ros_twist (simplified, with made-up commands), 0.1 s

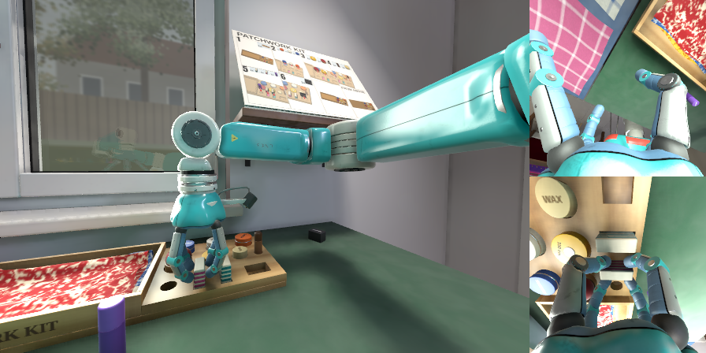R 449 -136 827, 0 -1 -100, -50 87 -1, 31, tips 0 -22 122, 20 0 123, 0 23 122, -22 0 123. L 441 251 968, 0 1 -100, 88 -47 0, 67, tips 0 40 124, 96 0 109, 0 -40 123, -96 0 109. Base. Head -36 2. Camera 152 -53 988, 81 -59 -4, -59 -81 0

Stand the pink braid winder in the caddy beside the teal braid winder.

right_twist: {linear: {x: 0.000, y: 0.000, z: 0.000}, angular: {x: 0.00, y: 0.00, z: 0.00}}
right_gripper: {position: 0.036}
right_thumb: {thumb_x: 0.000, thumb_y: -0.021, thumb_z: 0.010}
right_index: {index_x: 0.014, index_y: 0.000, index_z: 0.010}
right_middle: {middle_x: 0.000, middle_y: 0.008, middle_z: 0.010}
right_ring: {ring_x: 0.000, ring_y: 0.000, ring_z: 0.000}
left_twist: {linear: {x: 0.000, y: 0.000, z: 0.000}, angular: {x: 0.00, y: 0.00, z: 0.00}}
left_gripper: {position: 0.066}
left_thumb: {thumb_x: 0.000, thumb_y: 0.000, thumb_z: 0.000}
left_index: {index_x: 0.000, index_y: 0.000, index_z: 0.000}
left_middle: {middle_x: 0.000, middle_y: 0.000, middle_z: 0.000}
left_ring: {ring_x: 0.000, ring_y: 0.000, ring_z: 0.000}
cmd_vel: {linear: {x: 0.000, y: 0.000}, angular: {z: 0.00}}
head: {pan: 0.00, tilt: 0.00}
